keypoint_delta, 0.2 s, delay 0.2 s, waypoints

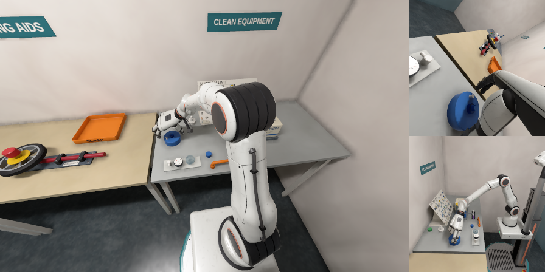R -211 622 590, -6 94 34, -99 0 -17, 123, tips 21 -6 177, 34 138 178, 9 139 178, -14 57 94, -30 55 85. Base. Camera 691, 0 74 68, 100 0 0

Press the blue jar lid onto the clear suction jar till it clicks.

R503534502491501502506500498t500504500i500495500m500495500r500500500l500500500 B500500500
